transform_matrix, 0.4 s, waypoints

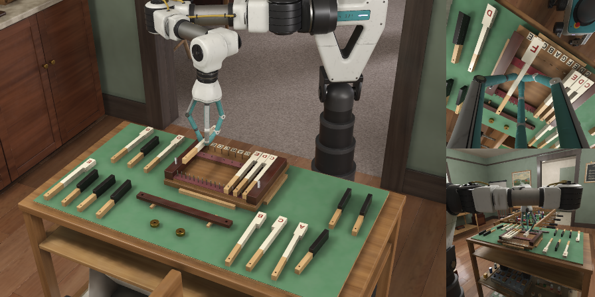R 318 -467 109, 0 -6 -100, 50 86 -5, 5, tips 0 -14 198, 4 5 197, -4 5 198. Base. Camera 1845 -456 1072, -84 2 -54, 4 100 -3
matrix: -0.865 0.502 0.003 0.318 0.501 0.863 -0.060 -0.467 -0.033 -0.051 -0.998 0.109; gripper: 0.005; thumb: 0.000 -0.014 0.198; index: 0.004 0.005 0.197; middle: -0.004 0.005 0.198
base: 0.000 0.000 0.000

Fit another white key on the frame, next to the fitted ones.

matrix: -0.860 0.510 0.012 0.378 0.509 0.859 -0.055 -0.377 -0.038 -0.041 -0.998 0.107; gripper: 0.001; thumb: 0.000 0.001 0.194; index: -0.008 -0.005 0.191; middle: 0.008 -0.005 0.191
